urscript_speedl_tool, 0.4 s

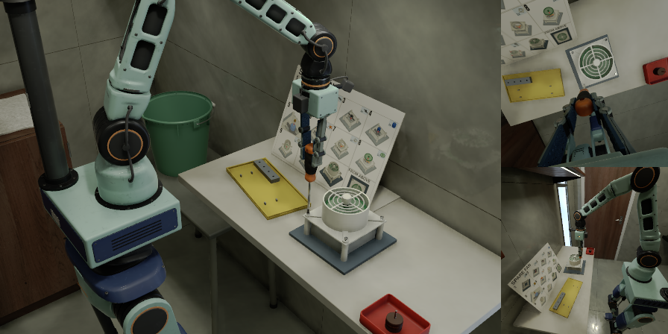R 144 699 1158, 1 100 0, 56 0 -83, 31. Base. Camera 955, 0 54 84, 100 0 0

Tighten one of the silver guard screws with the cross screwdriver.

speedl(in_tool([0.003, 0.002, -0.003, 0.01, 0.01, -2.11]), a=5)
rq_move(254)
set_base([0.000, 0.000, 0.000])
